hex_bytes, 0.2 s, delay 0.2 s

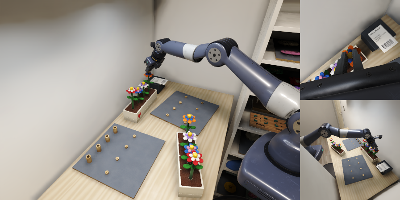R -12 504 1054, -36 82 44, 76 -1 65, 15. Base. Camera 733, 0 57 82, 100 1 0

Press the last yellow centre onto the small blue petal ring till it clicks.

7F680080E800800800F37800800800
